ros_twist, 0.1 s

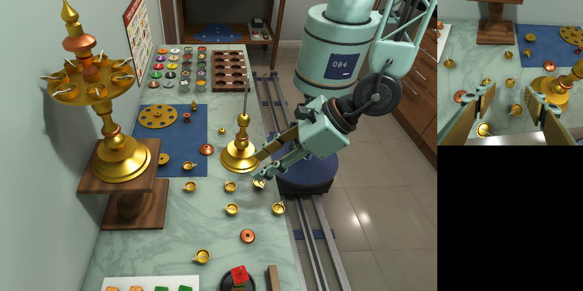R 688 -424 148, -13 -60 -79, -98 19 2, 66. Camera 1197 -564 726, -71 2 -70, 3 100 1

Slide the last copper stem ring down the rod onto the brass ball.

twist: {linear: {x: 0.200, y: -0.014, z: -0.076}, angular: {x: -0.01, y: 0.00, z: 0.70}}
gripper: {position: 0.066}
